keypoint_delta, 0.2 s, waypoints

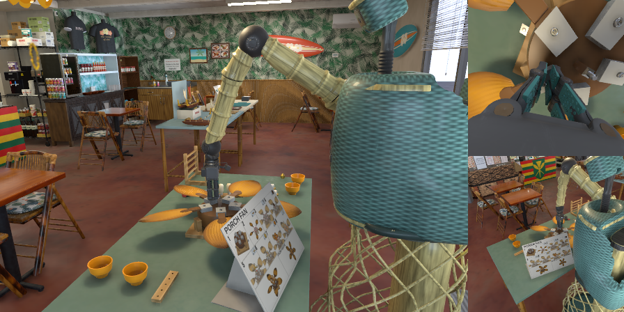R -107 598 1446, 0 100 0, -2 0 -100, 9. Base. Camera 1491, -1 27 96, 100 2 0

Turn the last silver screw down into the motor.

R498501493512500488487500514 B500500500
